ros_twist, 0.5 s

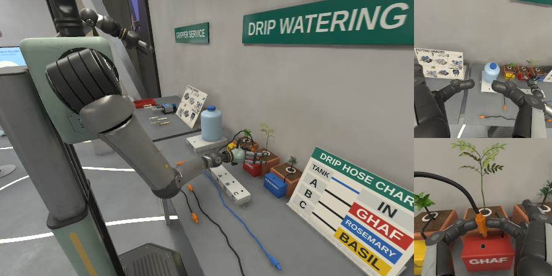R 703 -44 926, 100 -1 -10, -1 -100 -1, 10, tips 0 -17 129, 23 77 145, 0 11 129, -23 79 145. L 364 458 1400, 85 -1 -53, 0 -100 2, 28, tips 0 24 129, 23 -102 129, 0 -22 131, -23 -102 129. Base. Camera 115 -714 1452, 38 80 -46, 90 -44 -3

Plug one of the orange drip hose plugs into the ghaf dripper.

right_twist: {linear: {x: 0.000, y: -0.001, z: -0.001}, angular: {x: 0.01, y: 0.00, z: 0.00}}
right_gripper: {position: 0.001}
right_thumb: {thumb_x: 0.000, thumb_y: 0.000, thumb_z: 0.000}
right_index: {index_x: 0.000, index_y: 0.000, index_z: 0.000}
right_middle: {middle_x: 0.000, middle_y: 0.000, middle_z: 0.000}
right_ring: {ring_x: 0.000, ring_y: 0.000, ring_z: 0.000}
left_twist: {linear: {x: 0.000, y: 0.000, z: 0.000}, angular: {x: 0.00, y: 0.00, z: 0.00}}
left_gripper: {position: 0.028}
left_thumb: {thumb_x: 0.000, thumb_y: 0.000, thumb_z: 0.000}
left_index: {index_x: 0.000, index_y: 0.000, index_z: 0.000}
left_middle: {middle_x: 0.000, middle_y: 0.000, middle_z: 0.000}
left_ring: {ring_x: 0.000, ring_y: 0.000, ring_z: 0.000}
cmd_vel: {linear: {x: 0.000, y: 0.000}, angular: {z: 0.000}}
